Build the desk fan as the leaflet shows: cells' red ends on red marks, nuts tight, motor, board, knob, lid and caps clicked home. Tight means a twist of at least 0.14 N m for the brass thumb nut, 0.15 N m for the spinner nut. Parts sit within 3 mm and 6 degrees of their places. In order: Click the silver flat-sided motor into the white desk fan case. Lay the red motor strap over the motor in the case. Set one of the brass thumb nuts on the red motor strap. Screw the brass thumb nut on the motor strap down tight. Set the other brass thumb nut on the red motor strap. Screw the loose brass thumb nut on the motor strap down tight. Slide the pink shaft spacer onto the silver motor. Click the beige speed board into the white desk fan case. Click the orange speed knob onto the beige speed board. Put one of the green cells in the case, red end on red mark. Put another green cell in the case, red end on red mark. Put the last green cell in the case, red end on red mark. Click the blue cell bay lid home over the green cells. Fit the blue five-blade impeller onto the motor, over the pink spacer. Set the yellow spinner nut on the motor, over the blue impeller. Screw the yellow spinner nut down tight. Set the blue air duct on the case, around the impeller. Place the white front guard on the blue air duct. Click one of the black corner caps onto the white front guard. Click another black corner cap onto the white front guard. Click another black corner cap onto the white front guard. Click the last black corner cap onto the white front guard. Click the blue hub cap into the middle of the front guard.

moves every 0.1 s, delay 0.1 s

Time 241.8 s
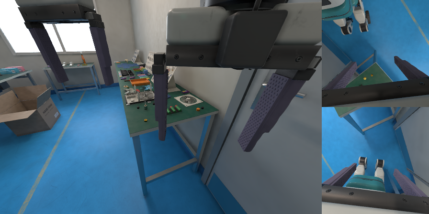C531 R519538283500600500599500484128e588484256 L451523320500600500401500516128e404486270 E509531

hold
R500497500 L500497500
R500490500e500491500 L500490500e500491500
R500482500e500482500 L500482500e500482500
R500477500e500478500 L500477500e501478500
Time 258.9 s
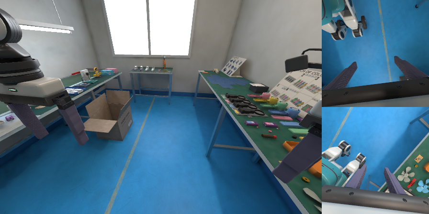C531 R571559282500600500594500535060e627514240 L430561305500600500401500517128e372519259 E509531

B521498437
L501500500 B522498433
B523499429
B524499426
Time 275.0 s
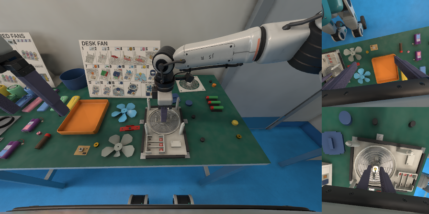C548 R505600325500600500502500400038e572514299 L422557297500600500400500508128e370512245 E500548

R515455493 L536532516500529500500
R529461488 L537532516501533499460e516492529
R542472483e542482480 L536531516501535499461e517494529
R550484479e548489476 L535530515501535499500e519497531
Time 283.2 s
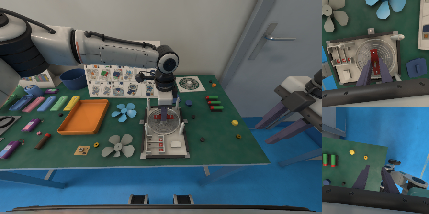C548 R585580291500600500502500400040e637526240 L505601325500600500498500600024e436517300 E500548

E564496
E591494
E601494
E591495
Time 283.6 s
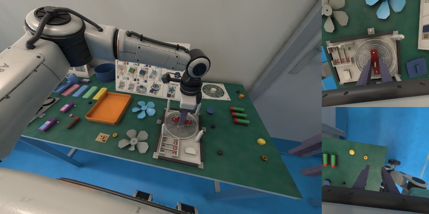C547 R598580266500600500474500403040e635526202 L531602321500600500525500597024e458517315 E516547

E562496
hold
hold
hold
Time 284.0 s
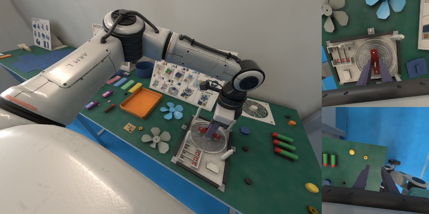C546 R604580239500600500450500414040e622526167 L553602309500600500550500587024e482517324 E531546

hold
hold
hold
L500501500500500500511
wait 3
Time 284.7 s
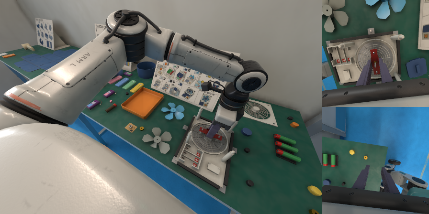C546 R605580238500600500449500414040e622526167 L554602309500600500551500586027e483517324 E532546

L500499500500500500510
L499488500
L498474501e494485498
L489462502500499500500e484478500
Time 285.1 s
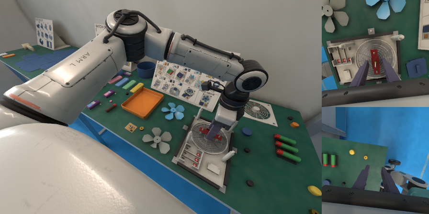C546 R605580238500600500449500414040e622526166 L554600309500600500551500586045e482517324 E532546

L477457503500498500500e473476503
L462463506500497500500e461479507
L451474507499497500500e451485509
L445485508499497501500e446491509
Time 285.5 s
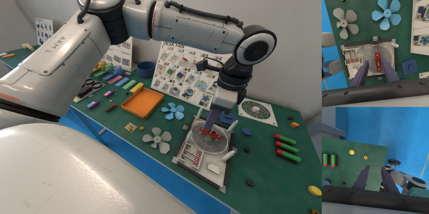C546 R605580238500600500449500414040e622526167 L544583311500600501548499588045e471507325 E532546

R500500500 L442493509500497501500e444497507
L441498509500496501500e442502504
L440501509499496501500e441506500
L440502509499496501500e440510496
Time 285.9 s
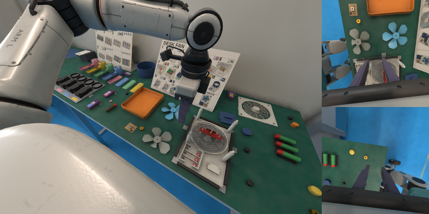C546 R605580238500600500449500414040e622526166 L520579314501600501544499590045e445505328 E532546

L441504509500497501500e441514492
L443512508500497502500e444521490
L446520508500497502500e447526487
L455532507499497501500e457526486
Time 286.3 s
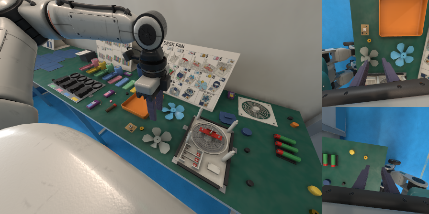C546 R605580238500600500449500414040e622527166 L494581318501600501539499592045e419511325 E532546

L467541505499497501500
L481541503
L492533501
L498519500
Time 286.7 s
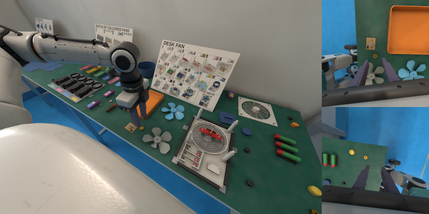C546 R605580238500600500449500414040e622526166 L479597320501600499535500594045e404522320 E532546

L500507499
L500501500
hold
L500501500500499500488
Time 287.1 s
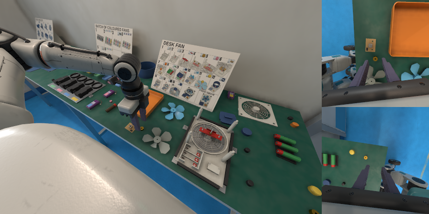C546 R605580238500600500449500414040e622526167 L479602321500600500536500593045e405524321 E532546

L499508500
L499517500
L500519501
L500517500
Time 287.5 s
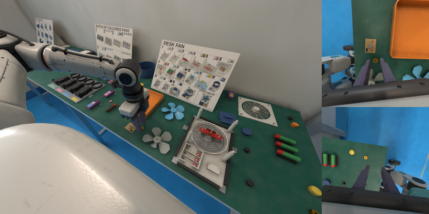C546 R605580238500600500449500414040e622526166 L479607320500600500535501594033e405525321 E532546

L500510500
hold
L500500500
L500500500500500500467
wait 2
